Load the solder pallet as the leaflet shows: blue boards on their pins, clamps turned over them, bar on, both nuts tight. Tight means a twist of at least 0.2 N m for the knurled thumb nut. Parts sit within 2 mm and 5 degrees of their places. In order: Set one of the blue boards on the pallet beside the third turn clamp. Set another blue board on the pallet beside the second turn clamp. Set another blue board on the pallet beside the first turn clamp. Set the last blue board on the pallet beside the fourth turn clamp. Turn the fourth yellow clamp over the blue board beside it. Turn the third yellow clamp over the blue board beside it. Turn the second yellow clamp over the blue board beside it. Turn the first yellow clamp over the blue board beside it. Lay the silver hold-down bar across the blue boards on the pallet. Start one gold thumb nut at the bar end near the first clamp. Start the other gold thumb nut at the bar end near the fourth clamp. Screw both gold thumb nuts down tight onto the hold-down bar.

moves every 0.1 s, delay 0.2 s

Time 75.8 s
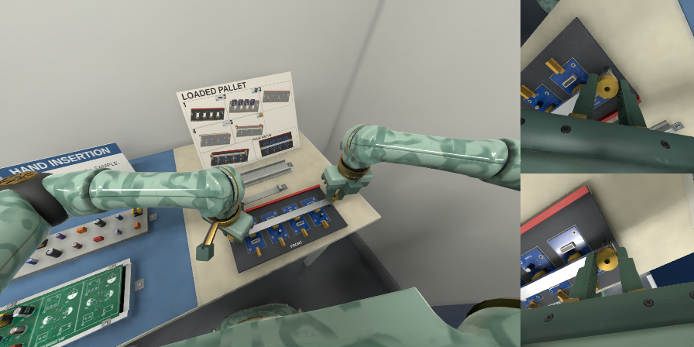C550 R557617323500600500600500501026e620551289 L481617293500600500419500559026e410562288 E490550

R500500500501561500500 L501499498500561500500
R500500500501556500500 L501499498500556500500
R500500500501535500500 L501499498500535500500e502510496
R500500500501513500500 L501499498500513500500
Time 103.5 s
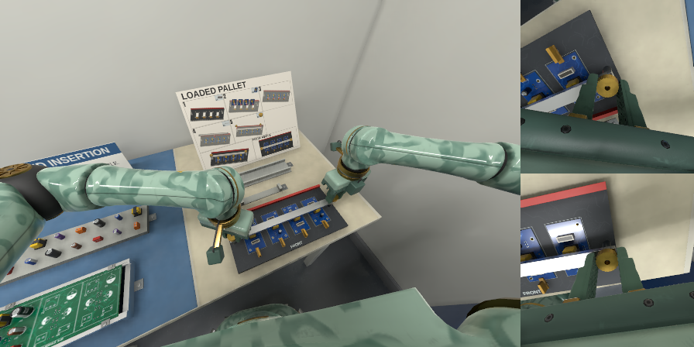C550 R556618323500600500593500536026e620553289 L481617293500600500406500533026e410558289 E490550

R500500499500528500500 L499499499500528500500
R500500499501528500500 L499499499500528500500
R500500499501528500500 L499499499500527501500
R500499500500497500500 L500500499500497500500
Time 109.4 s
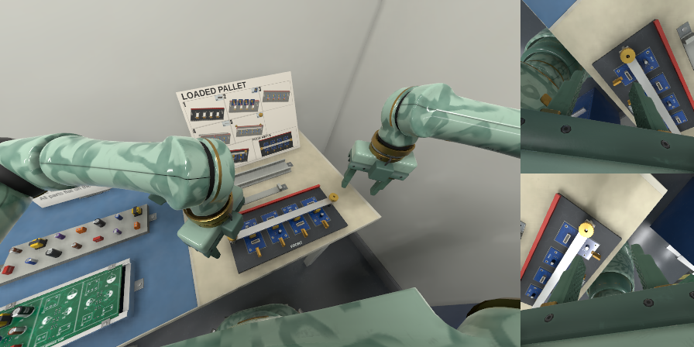C550 R563594316500600500594500467060e627541281 L481594283500600500545500589060e410547292 E490550

hold
hold
hold
hold
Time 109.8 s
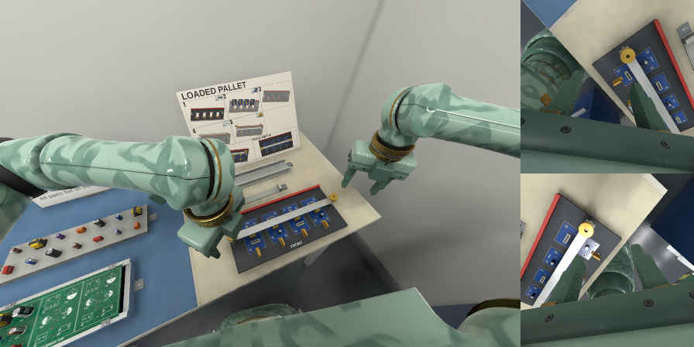C550 R563594316500600500594500467060e627541281 L481594283500600500545500589060e410547292 E490550

done
